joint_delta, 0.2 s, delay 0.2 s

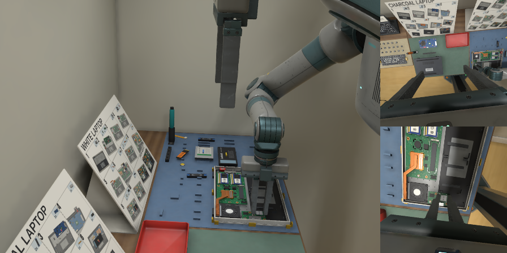R joints 37 38 -83 131 41 -95 1, 328 -144 32, 0 0 -100, -100 5 0, 23. L joints 117 43 -91 117 -64 96 -105, 486 194 513, 0 0 -100, 0 -100 0, 128. Torso joints 874. Base. Camera 550 908 736, -1 -92 -39, -100 -1 3

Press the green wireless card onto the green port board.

R502501502504503496501500 B500500500
